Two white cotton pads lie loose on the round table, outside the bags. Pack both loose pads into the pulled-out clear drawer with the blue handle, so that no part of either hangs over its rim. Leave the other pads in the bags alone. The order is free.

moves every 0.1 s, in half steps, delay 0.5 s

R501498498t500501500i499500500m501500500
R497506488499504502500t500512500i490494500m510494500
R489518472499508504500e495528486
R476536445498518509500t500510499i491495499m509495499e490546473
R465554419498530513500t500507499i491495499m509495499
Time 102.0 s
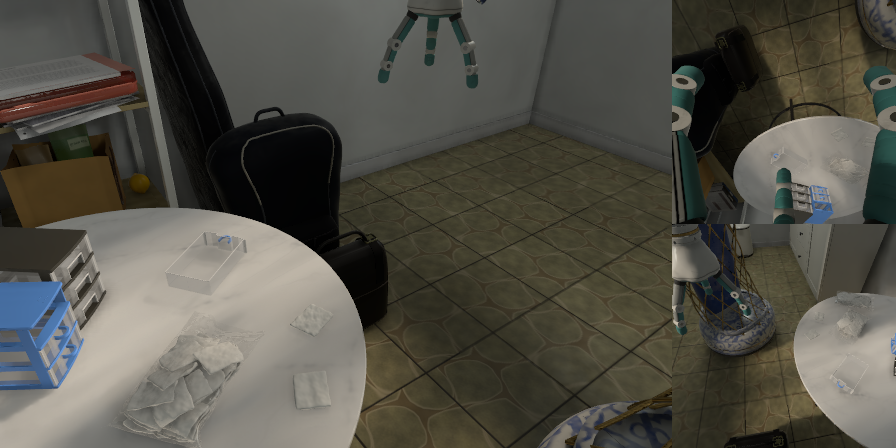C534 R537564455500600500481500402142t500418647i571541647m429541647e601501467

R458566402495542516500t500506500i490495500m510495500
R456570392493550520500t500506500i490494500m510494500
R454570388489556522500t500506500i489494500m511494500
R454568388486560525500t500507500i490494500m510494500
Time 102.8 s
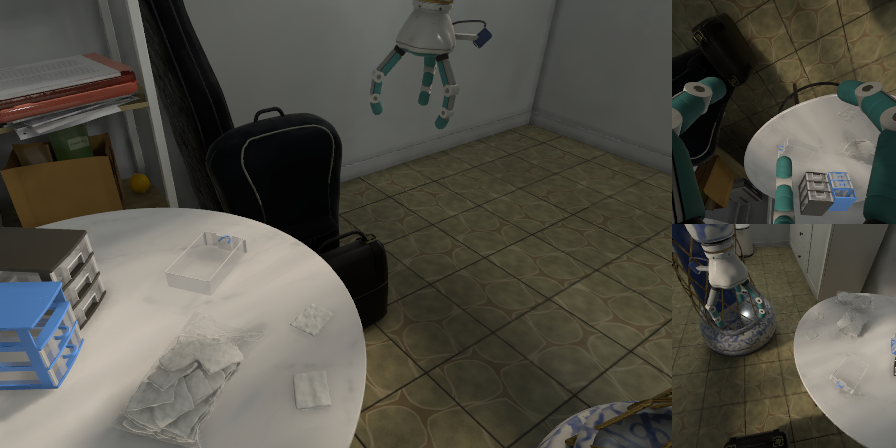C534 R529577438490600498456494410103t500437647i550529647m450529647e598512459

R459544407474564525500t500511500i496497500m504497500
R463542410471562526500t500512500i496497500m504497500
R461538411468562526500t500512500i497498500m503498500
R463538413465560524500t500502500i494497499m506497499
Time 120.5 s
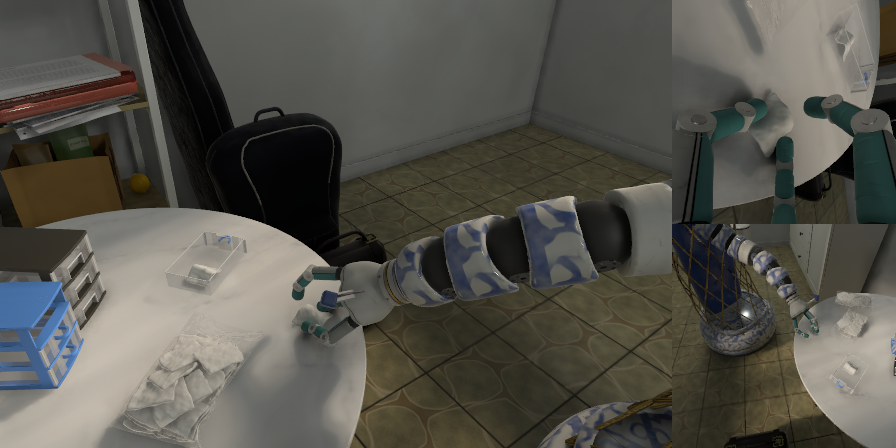C534 R489634384428560534510460591038t500475646i524514646m476515646e603572350

Rt500505500i496497500m503497500
R502504497t500504500i496498500m503497500
R502504497t500504501i496498500m503497501
R504504498t500504500i496498500m503497500
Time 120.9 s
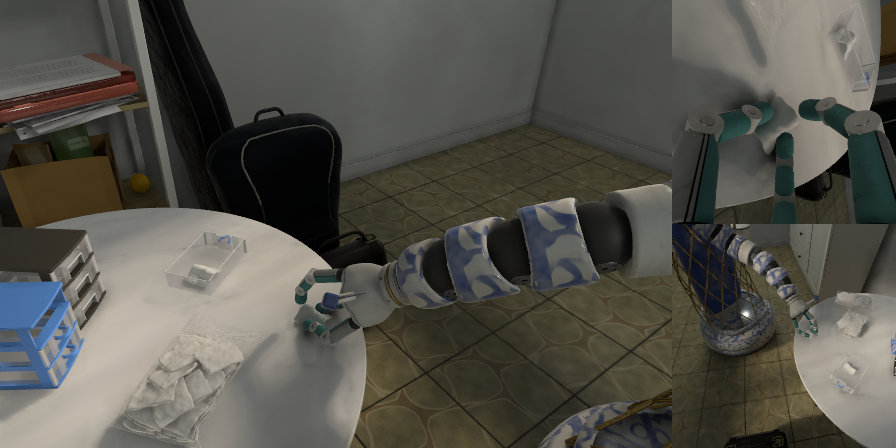C534 R489635384428560534510460591028t500481646i520512647m481512646e603572350

Rt500504500i496498500m503497500
R503504500t500505500i496497500m503497500
Ri495497500m503497501
R501502498t500504501i495497500
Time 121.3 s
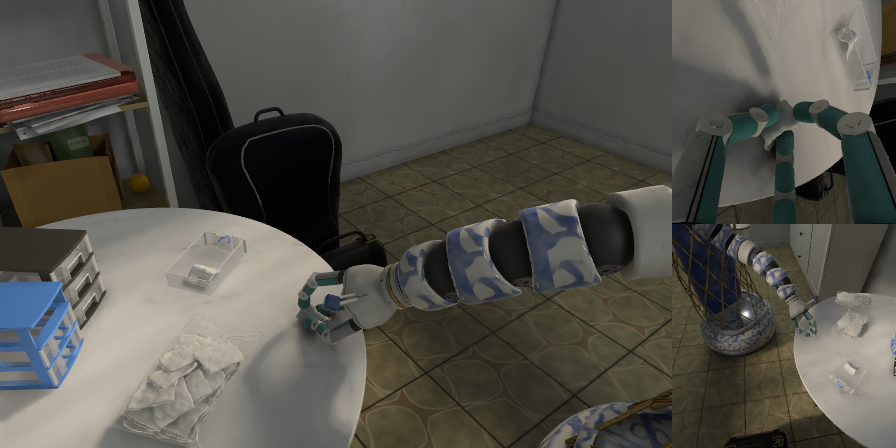C534 R490635384428560534510460591017t500486646i515509647m486510646e603573350

Rt500505500i495497500m504496500
R501498498t500506499i494497499m505495499
R500492500t500507499i494497499m502497499
R498480499t500503498i493496498
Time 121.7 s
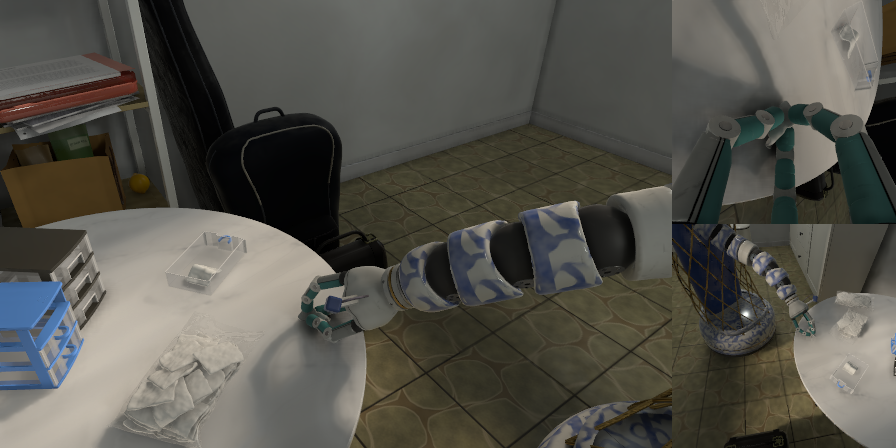C534 R490636384428560534510460591007t500492647i511506647m490508646e604573350

R497458500t500503498i492496498e508492506
R495438504t500512494i488493492m514489492e508486506
R490424507t500521488i478488483m525484483
R486424509t500528481i470483472m534479472
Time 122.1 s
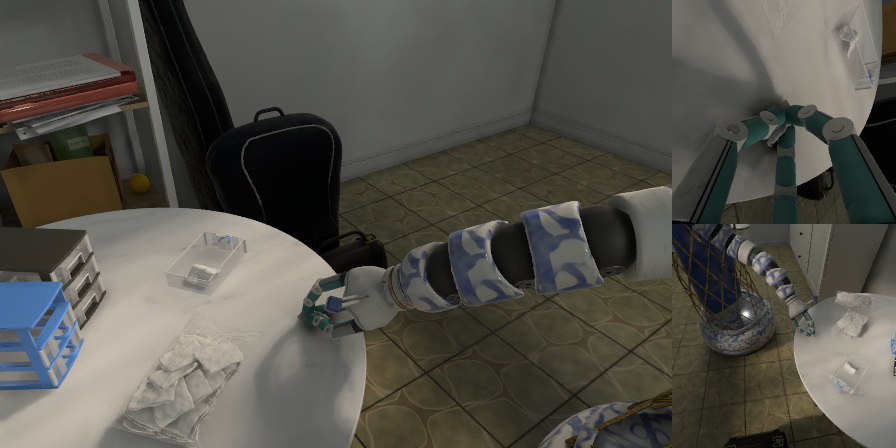C534 R490635384428560534510460591003t500493648i508504648m490508649e604573350

R480430510m533479473
R483446510t500527482
R488468506
hold
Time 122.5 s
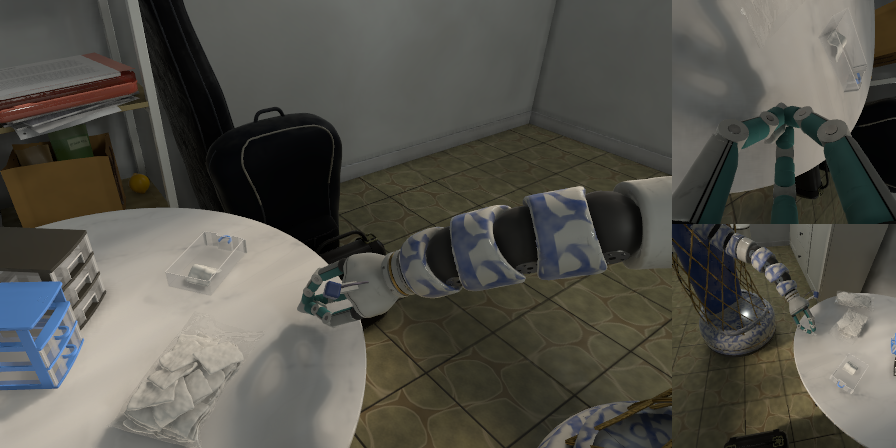C534 R490629384428560534509460591001t500494648i506503648m489508649e605572351

hold
hold
R486490512500498497500
R467482528498498493500
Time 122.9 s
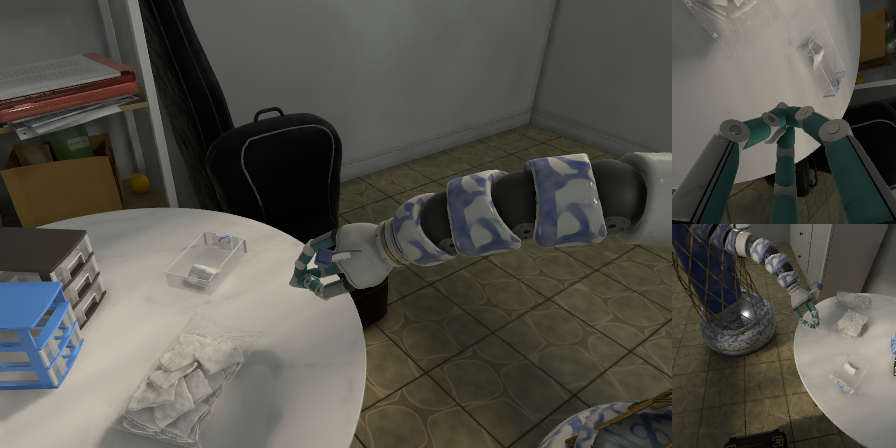C534 R487618386428560533509460591000t500495648i506503648m490508648e604569351

R440474550495494486500
R418470566493492480500
R403472577489490474500
R399478582489490472500
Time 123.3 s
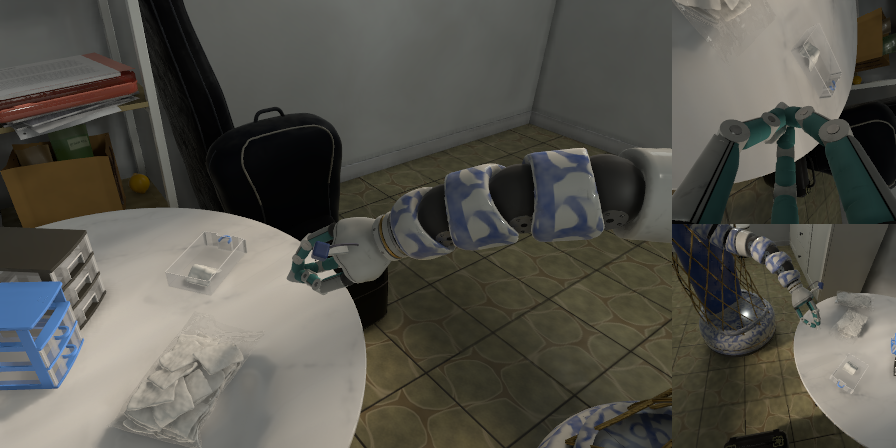C534 R486617386428560534509460591000t500495648i506503648m490508648e603568352

R401484579487490470500
R408490576488490469500
R409494575489490472500
R413506573492490474500
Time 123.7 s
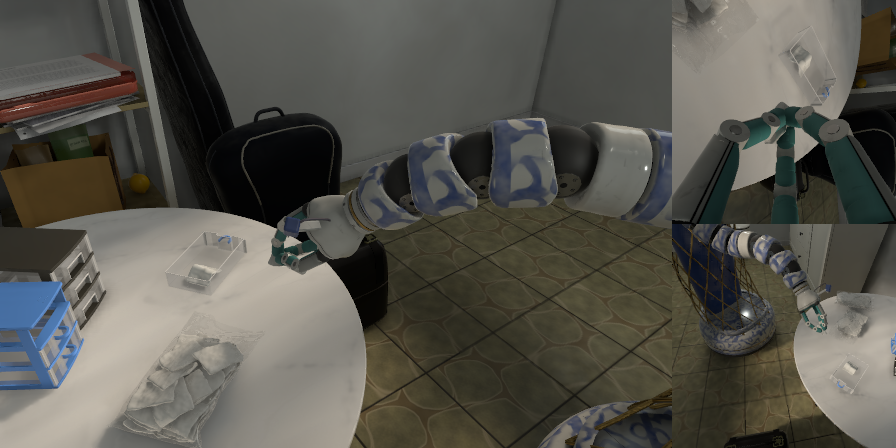C534 R477614394431566530504462593000t500495648i506503648m490508648e593568360

R417512571492492477500e373450577
R427516565495494484500e393456567
R441524553496496489500e417466555
R457526538
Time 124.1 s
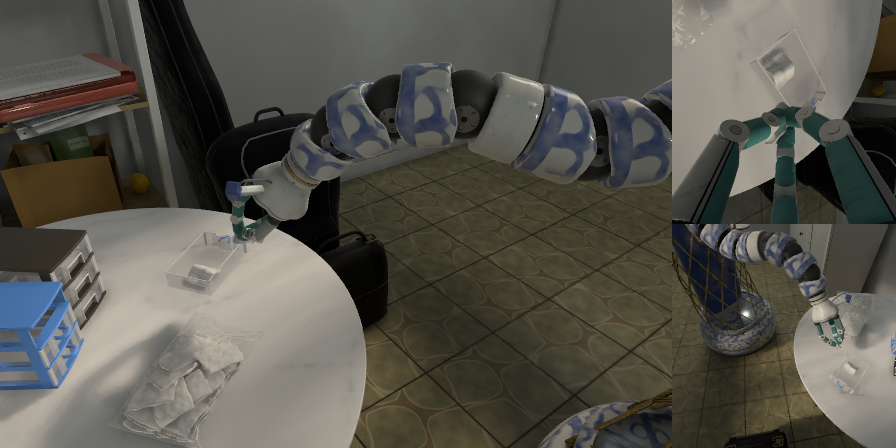C534 R459612408443580521492469595000t500495648i506503648m490508648e564562379

R473524522
R487516510
hold
hold
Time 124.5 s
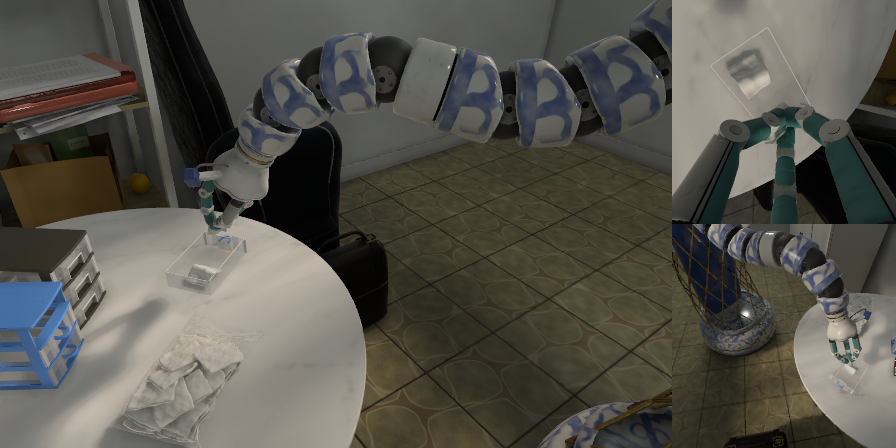C534 R448615418451586516485474595000t500495648i506503648m490508648e548556388

hold
R501500498
R501512498
R503528500
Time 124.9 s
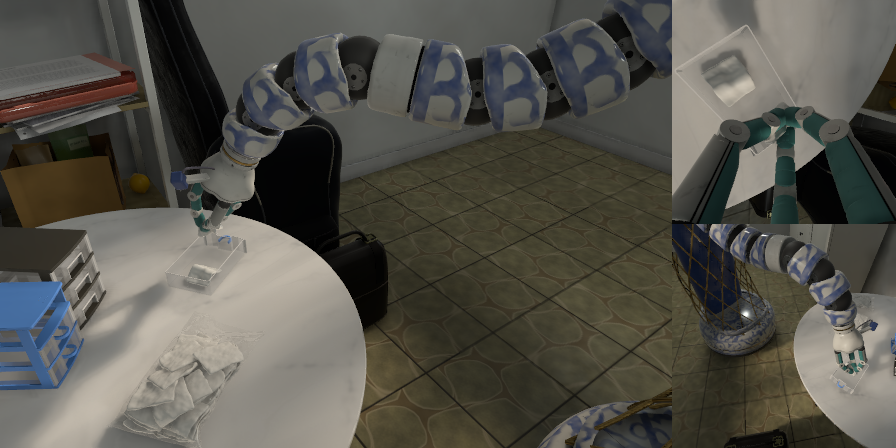C534 R443619422452587515484474595000t500495648i506503648m490508648e541554394

R501544498
R500550500499500502500
R497544500
R496532502
R497518500
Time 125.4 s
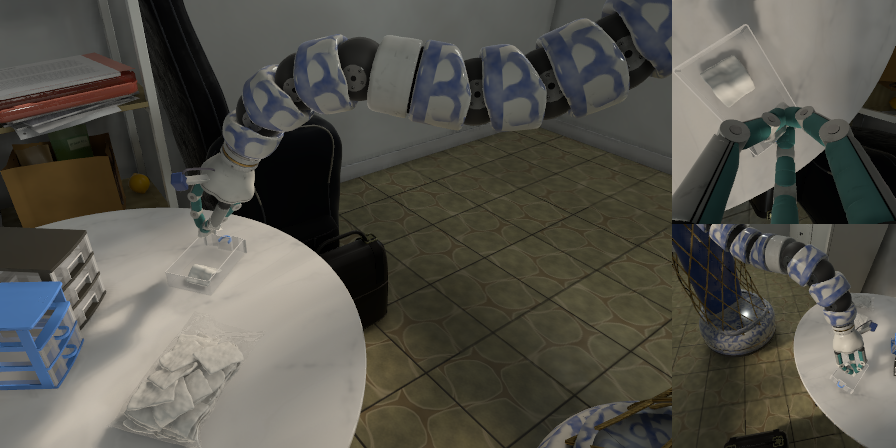C534 R443620422452587515484474595000t500495648i506503648m490508648e541554394

hold
hold
hold
R501496498t500526483i470483474m532480474
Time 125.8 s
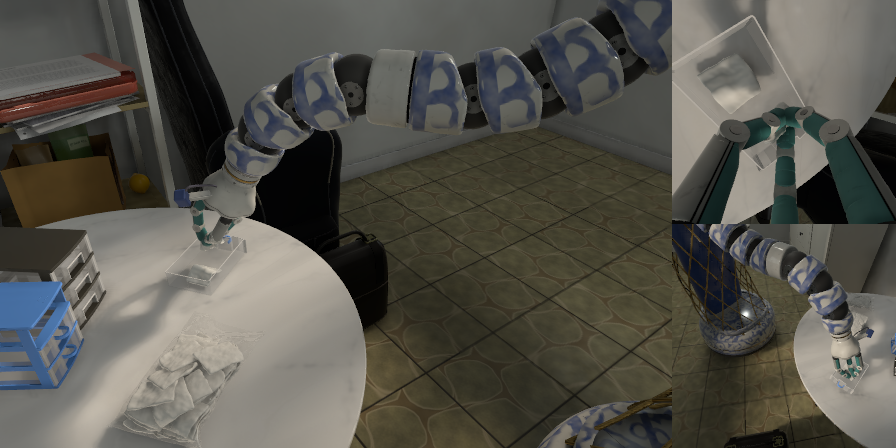C534 R443627422452587515484475596000t500495648i506503648m490508648e540556395

R501492498t500515489i480488483m523485482
R501480498t500494497i501500495m503496494
R500464497t500484499i516509499m489505498
R500452497t500479500i518512500m486507499
R501450498t500481501i517511502m485508501
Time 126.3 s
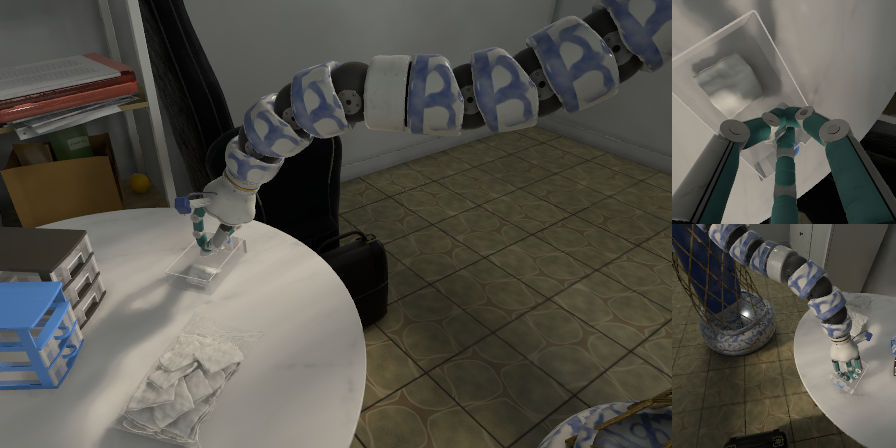C534 R442630423452586515484475596000t500495648i506503648m490508648e540556396

R501462498t500491500i507505501m493504501
Rt500498500i502501500m498501500
Rt500501500
hold
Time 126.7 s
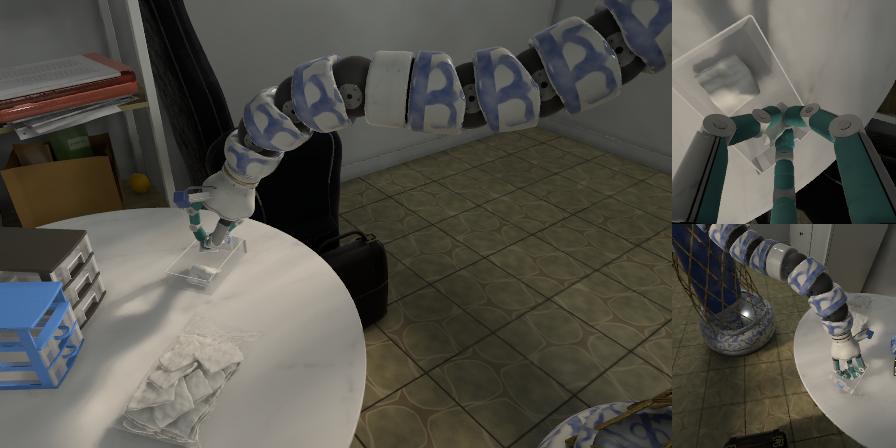C534 R442626422452586515485475596015t500485646i513507645m486509645e540556396

Rt500501500
hold
R503484500t500488500i511506500m489506500
R504462498502500504500t500475500i521512500m479512500
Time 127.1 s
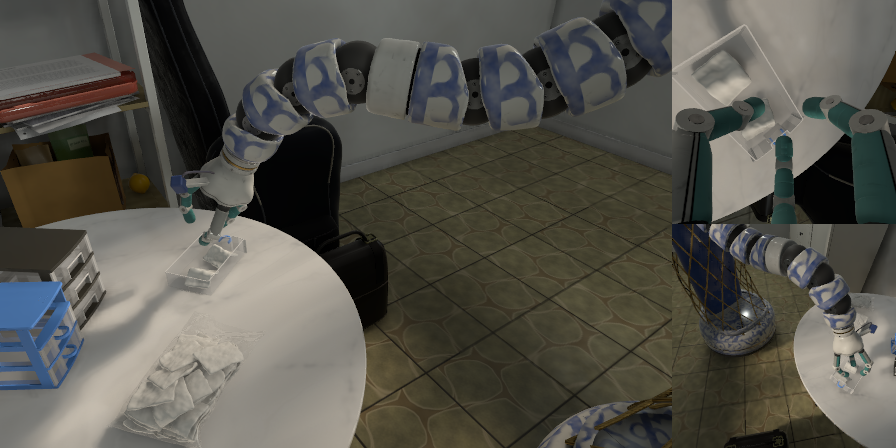C534 R442621422452586515484475596040t500472647i524514647m476514646e541554395

R515438494504500511500t500466500i529517500m471517500
R528424489507500520500t500463500i533519500m468519500
R544416485508500529500t500471500i525515500m475514500
R559426481511500533500t500481499i518510499m483510499e611538458
R568434479512500534500i509506499m490505499e623542462
R568446479512500531500e617540467
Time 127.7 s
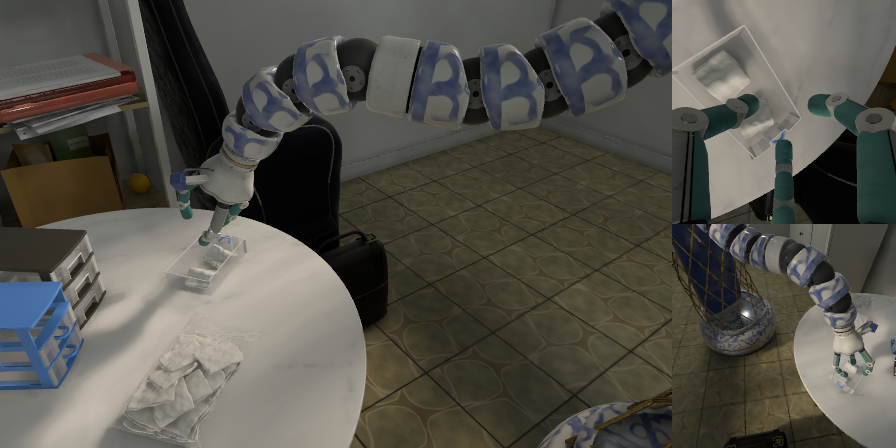C534 R443619422452586515485475596060t500461647i533519647m467519647e541554394

R560458480509498524500t500499500m498501500e597530470
R546474485506500515500
hold
R511494496502500504500
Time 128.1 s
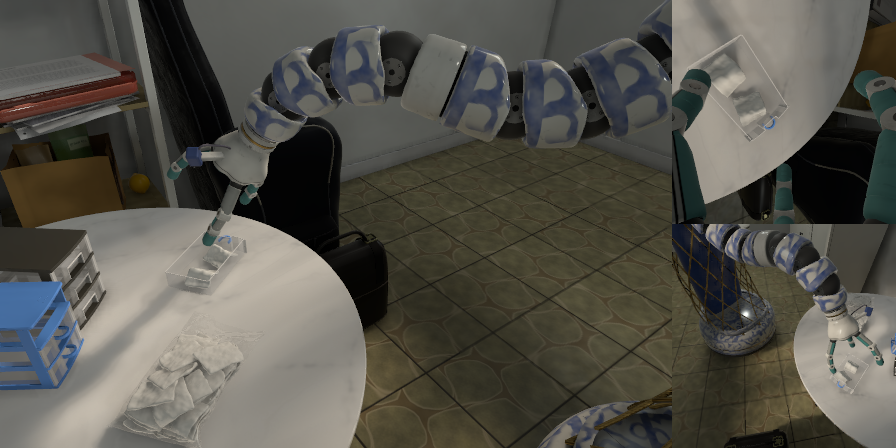C534 R449605420439577519489468594142t500420647i568539647m432539647e558559387

hold
hold
hold
hold
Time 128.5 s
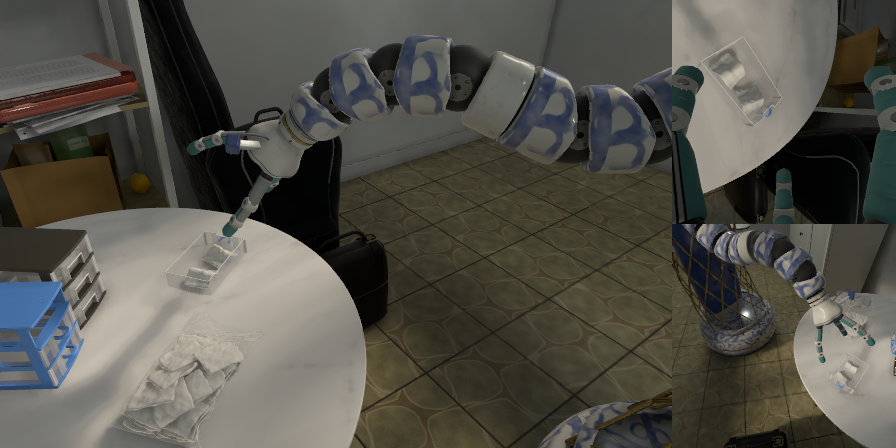C534 R458599418430568521492464593142t500418647i571541647m429541646e570562383

hold
hold
hold
hold
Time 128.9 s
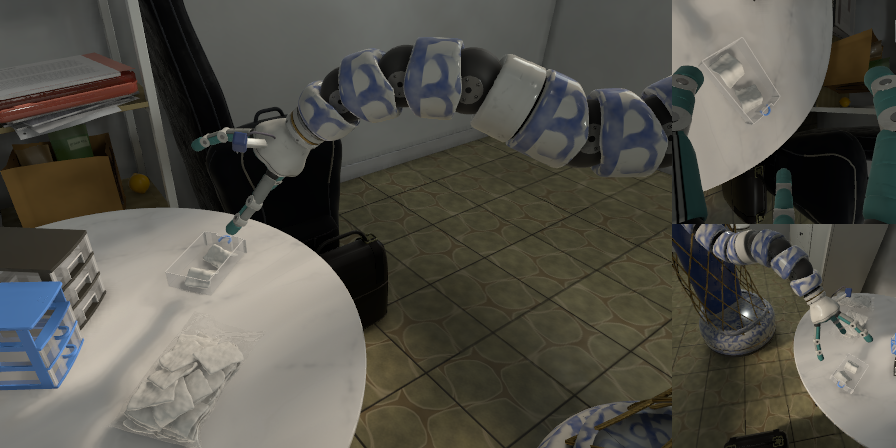C534 R459598417429567522493463593142t500418647i571541647m429541646e571563383

hold
hold
hold
hold
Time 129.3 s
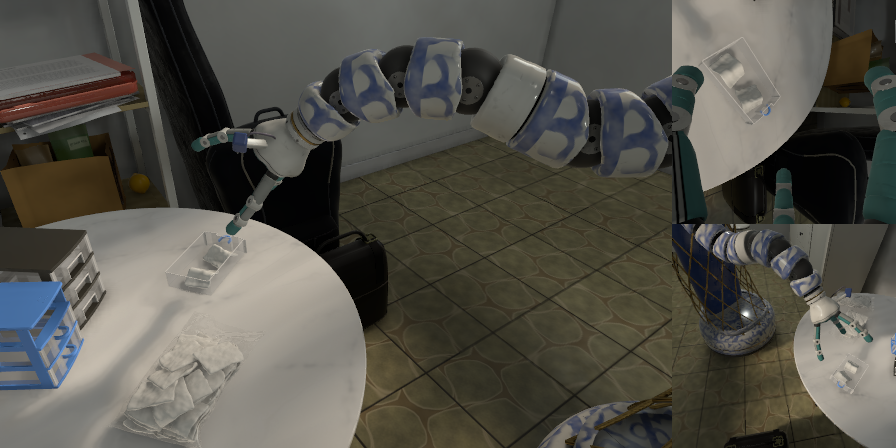C534 R459599417429567522493463593142t500418647i571541647m429541646e572563383

hold
hold
hold
hold
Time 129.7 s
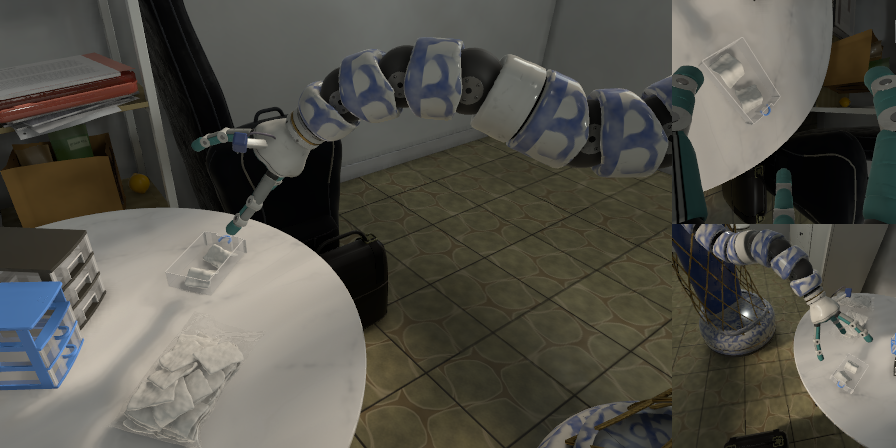C534 R459599417429567522493463593142t500418647i571541647m429541646e572563383

done
